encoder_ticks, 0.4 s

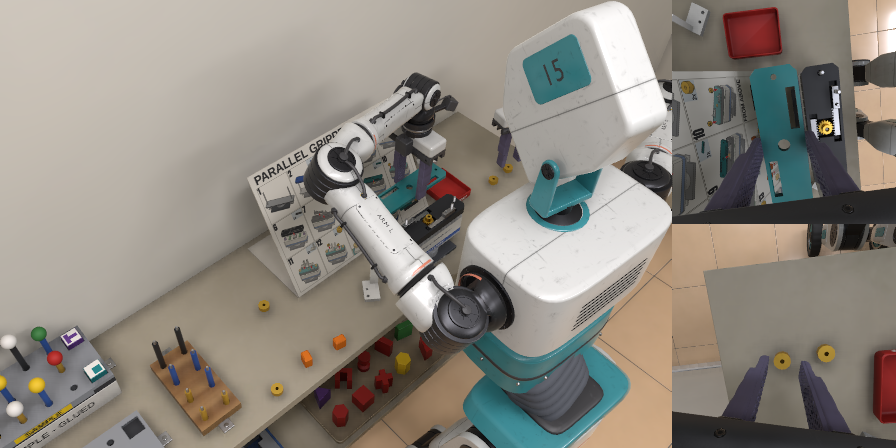R joints 86 69 -90 99 -92 87 -139, 447 -388 897, -1 0 -100, 18 98 0, 41. L joints 111 7 -100 85 111 -85 -10, 440 -28 1018, 1 -1 -100, -100 -8 -1, 56. Torso joints 359. Base. Camera -320 747 2070, 54 -40 -74, -60 -80 0
3025,2832,1027,3179,1003,3037,467,41,3314,2127,915,3009,3311,1081,1929,56,359,0,0,2048

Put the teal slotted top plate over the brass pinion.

3024,2832,1027,3179,1003,3037,467,41,3325,2140,927,3091,3312,1093,1996,46,359,0,0,2048
